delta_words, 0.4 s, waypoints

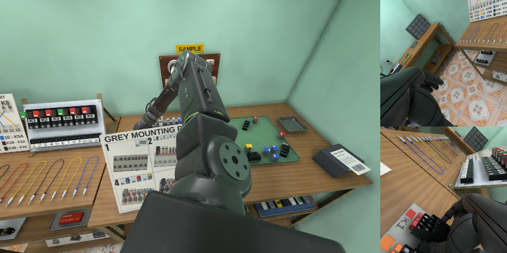R -249 571 519, -3 100 -4, -99 -4 -11, 22, tips 13 15 104, 13 63 105, 5 36 62, -8 34 54, -19 33 47. L -505 247 -214, 0 100 0, 97 0 -26, 81, tips 13 10 103, 18 -89 104, 3 -90 105, -11 -90 102, -24 -88 86. Base. Head -75 43. Camera 1407, 0 68 73, 100 0 0

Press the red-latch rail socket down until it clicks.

R right 1 up 27 tipaway 0 open 1t500500500i500499500m500500500r500499502l500500502 L away 1 tipaway 0 B500500500
